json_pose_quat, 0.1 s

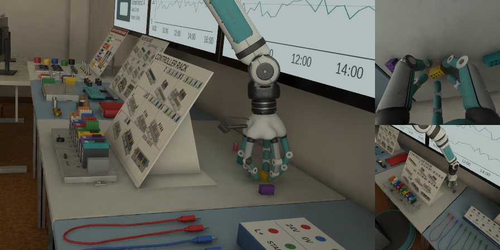R 667 -252 802, 13 -6 -99, 93 35 10, 46, tips 0 -31 147, 29 -10 147, 18 25 146, -18 25 147, -29 -10 147. Base. Camera 124 -1185 1160, 32 92 -24, 95 -31 9
{"arm": {"position": [0.667, -0.252, 0.802], "rotation": [0.069, 0.570, 0.818, 0.014], "gripper": 0.046, "thumb": [0.000, -0.031, 0.147], "index": [0.029, -0.010, 0.147], "middle": [0.018, 0.025, 0.146], "ring": [-0.018, 0.025, 0.147], "little": [-0.029, -0.010, 0.147]}, "base": [0.000, 0.000, 0.000]}

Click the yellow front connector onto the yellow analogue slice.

{"arm": {"position": [0.667, -0.252, 0.803], "gripper": 0.042, "thumb": [0.000, -0.027, 0.147], "index": [0.026, -0.008, 0.147], "middle": [0.017, 0.023, 0.146], "ring": [-0.016, 0.022, 0.147], "little": [-0.026, -0.008, 0.147]}}
